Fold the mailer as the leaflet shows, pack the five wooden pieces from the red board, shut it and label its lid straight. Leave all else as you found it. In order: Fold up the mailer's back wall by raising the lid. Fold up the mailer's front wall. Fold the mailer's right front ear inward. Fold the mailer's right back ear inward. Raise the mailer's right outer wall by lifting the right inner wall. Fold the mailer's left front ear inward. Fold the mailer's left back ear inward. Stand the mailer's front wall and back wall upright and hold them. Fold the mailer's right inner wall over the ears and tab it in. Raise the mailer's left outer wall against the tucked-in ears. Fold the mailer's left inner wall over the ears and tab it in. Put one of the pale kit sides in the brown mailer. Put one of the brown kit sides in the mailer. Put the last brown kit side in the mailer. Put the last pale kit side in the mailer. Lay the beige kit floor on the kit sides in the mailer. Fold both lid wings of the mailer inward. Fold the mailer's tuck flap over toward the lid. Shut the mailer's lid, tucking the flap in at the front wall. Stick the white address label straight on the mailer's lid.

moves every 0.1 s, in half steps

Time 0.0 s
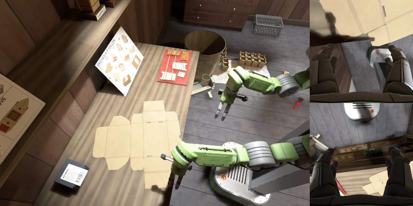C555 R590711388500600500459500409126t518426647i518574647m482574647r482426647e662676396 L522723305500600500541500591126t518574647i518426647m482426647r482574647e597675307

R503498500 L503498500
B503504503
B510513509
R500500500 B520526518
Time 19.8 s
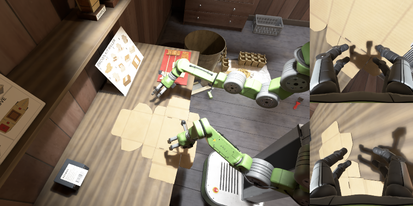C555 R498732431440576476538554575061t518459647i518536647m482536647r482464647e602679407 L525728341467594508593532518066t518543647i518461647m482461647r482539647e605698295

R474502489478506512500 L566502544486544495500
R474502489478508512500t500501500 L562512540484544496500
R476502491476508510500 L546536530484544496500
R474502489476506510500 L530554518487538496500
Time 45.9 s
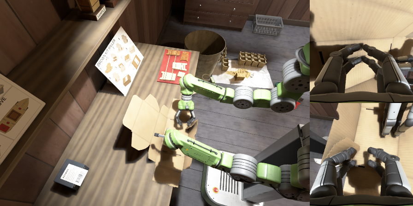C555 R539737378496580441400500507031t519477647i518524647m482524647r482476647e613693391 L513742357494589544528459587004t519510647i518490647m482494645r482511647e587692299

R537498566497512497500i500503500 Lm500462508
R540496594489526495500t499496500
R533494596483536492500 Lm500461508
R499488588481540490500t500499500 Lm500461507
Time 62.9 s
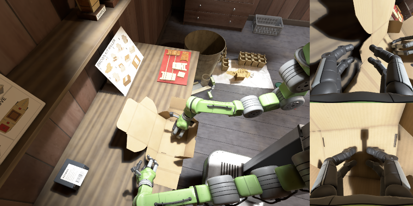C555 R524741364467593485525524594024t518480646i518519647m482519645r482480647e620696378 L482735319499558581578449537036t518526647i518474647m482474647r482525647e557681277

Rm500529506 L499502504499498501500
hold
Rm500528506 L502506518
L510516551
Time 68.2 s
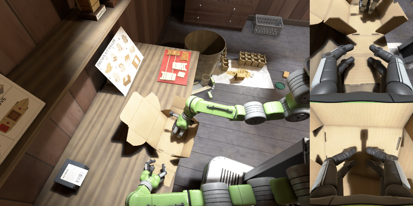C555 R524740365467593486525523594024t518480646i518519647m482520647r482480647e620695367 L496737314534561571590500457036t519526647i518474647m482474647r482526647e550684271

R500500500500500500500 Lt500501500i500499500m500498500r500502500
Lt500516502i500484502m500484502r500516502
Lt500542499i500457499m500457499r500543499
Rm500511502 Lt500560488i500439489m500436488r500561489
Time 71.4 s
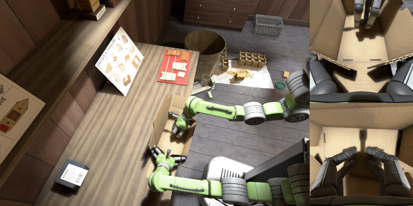C555 R524741366468594487525521594024t518480646i518519647m482517646r482480647e620695367 L512741337524561576592510463126t518599628i518399629m482402632r482598632e573697279

Rm500507503 L490484502496500493500t501496503i500507505m500505503r500495503
Rm500508504 L492484500496502493500t501496502m500504502r500496502
Rm500510504 L490484499496502490500t500496503m500504502r500496502
Rm500511504 L491486497496500490500t500496503i500502501m500503501r500497501
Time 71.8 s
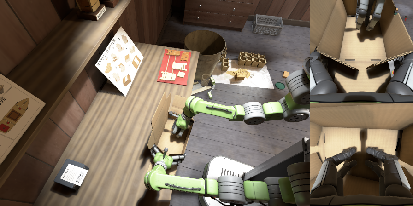C555 R524741366467594487525522594024t518480646i518519647m482516646r482480647e620695367 L511738337528561574592504462126t518595631i518405634m482407636r482593636e569694279

L491488497496500493500t500496503i500502501m500503502r500497502
Rm500512504 L496492499t500494504i500505502m500506503r500494503
Rm500513504 Lt500493505i500506503m500508503r500492503
Rm500513504 Lt500493505i500506503m500507503r500493503
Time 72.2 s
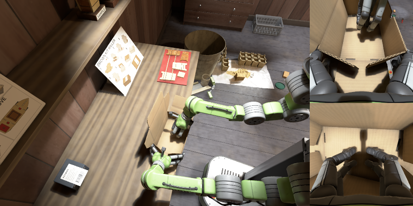C555 R524741366467594487525522594024t518480646i518519647m482517646r482480647e620695367 L510737336530562573592500462126t518591635i518410636m482414639r482586639e566692280

Rm500514504 Lt500493505i500505503m500506503r500494503
Li500505502
Rm500514505 Lt500494504i500505503m500504502r500496502
Rm500515505 Lt500494504i500506503m500504502r500496502
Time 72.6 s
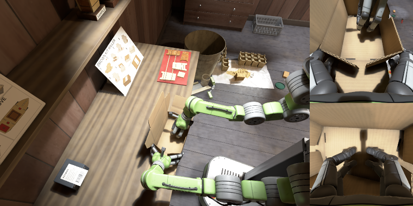C555 R524741365467594487525522594024t518480646i518519647m482518646r482480647e620695367 L509737336531561573592499462126t518587638i518414638m482420641r482581641e566691280

hold
Rm500516505 Li500504502m500503501r500496502
Lt500491505i500507504m500506503r500492504
Rm500516505 Lr500491504
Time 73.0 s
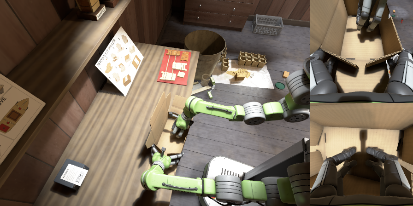C555 R524741365467594487525522594024t518480646i518519647m482518646r482480647e620695367 L510736336531561573592499461126t518586639i518415639m482424643r482578643e566691279

Lt500493504m500502502r500494503
Rm500517505 Lt500496503i500503503r500499501
Lt500497502i500502502m500498500r500502500
R504516501 Li500501501m500494498r500503499
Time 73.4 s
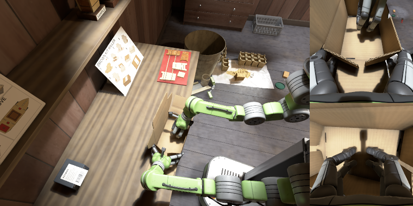C555 R524741365467594487525522594024t518480646i518519647m482519646r482480647e620695367 L509736335530561573592500461126t518586640i518416641m482424645r482578644e566691279

R501504501m500517505 Lt501497501m500494497r500503498
R500482503m500517505 Li500501500r500503498
R503444511 Lt500497502m500497499r500503499
R509408520m500507501 Li500502501
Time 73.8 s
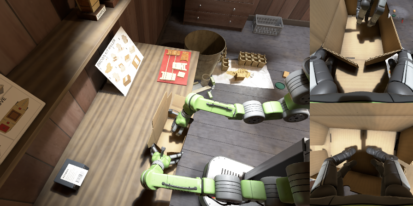C555 R523733367467594486526523594024t518480646i518519647m482534651r482480647e619693367 L509737336530562573592500462126t519586640i518416640m482418642r482581642e566692280

R513392521494502503500m500491497 Lt499495503i500505502m500502501r500498501
R515394525487502504500m500486496 Li500504502r500498501
R518400539479504507500m500488496 Lt500497501m500501500r500499500
R524414556473506510500 Li500502501m500499499r500501499
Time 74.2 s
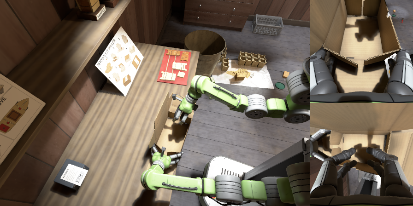C555 R526711373462590477527534590024t518480647i518519647m482522647r482480647e619684371 L509736336530562573592500462126t518583641i518417641m482420643r482580643e567692280

R531432574472506512500 Lt500499500i500501501m500498499
R537448586472506512500 Lt500498501i500503501m500501500r500499500
R540462594472506512500 Lt500496502i501506503m500504502r500496502
R540474597471506510500 Lt500497501i500504502m500503501r500497501
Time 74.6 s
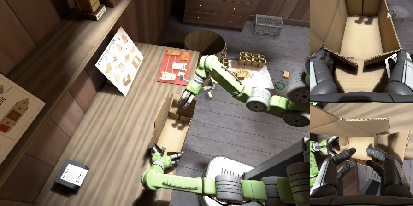C555 R534700392453579461526555580024t518480647i518519647m482521647r482480647e624680378 L509737336530562573592500462126t518583641i518418641m482422643r482579643e567692280

R542494598472506509500 Lt500499500i500500501m500499500r500501500
R542516595473506510500 Lt500502499i500498499m500497498r500503498
R539540590472508512500 Li500498499m500496498r500504498
R537556583472508512500 Li500499499
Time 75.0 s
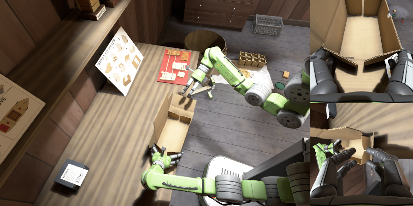C555 R542705411445565448525572564024t518480647i518519647m482521647r482480647e627681387 L509737336530562573592500462126t518585640i518415640m482419642r482581642e567692279

R534568577473508510500
R528562566476506510500
R518536536
R507510510
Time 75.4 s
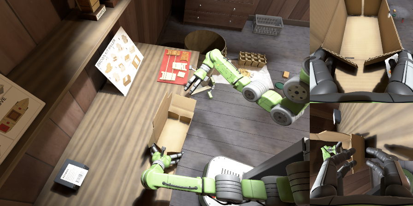C555 R547715423440554441522582553024t518480647i518519647m482521647r482480647e628684395 L509737337530562573592500462126t518586639i518414640m482418642r482582641e567692280

Li500502501
Lt500498501
hold
Li500502501
